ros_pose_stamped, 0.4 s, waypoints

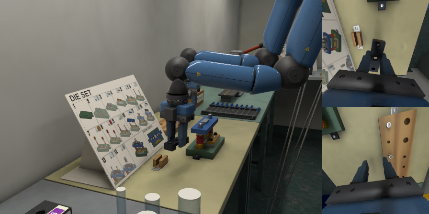R 486 -207 102, 0 0 -100, 96 -29 0, 42. L 504 231 105, 0 0 -100, -87 50 0, 30. Base. Camera 440 1158 450, 12 -96 -25, -99 -12 0
right_pose: {position: {x: 0.4863, y: -0.2071, z: 0.1017}, orientation: {x: 0.802, y: 0.597, z: -0.001, w: 0.001}}
right_gripper: {position: 0.0423}
left_pose: {position: {x: 0.5040, y: 0.2310, z: 0.1053}, orientation: {x: -0.500, y: 0.866, z: -0.001, w: 0.002}}
left_gripper: {position: 0.0298}
base: {forward: 0.0000, left: 0.0000, turn_left: 0.000}

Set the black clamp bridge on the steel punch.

right_pose: {position: {x: 0.4863, y: -0.2070, z: 0.1018}, orientation: {x: 0.802, y: 0.597, z: 0.000, w: 0.001}}
left_pose: {position: {x: 0.4534, y: 0.1107, z: 0.1615}, orientation: {x: -0.547, y: 0.837, z: 0.000, w: -0.001}}
left_gripper: {position: 0.0000}
base: {forward: -0.0001, left: 0.0000, turn_left: 0.000}
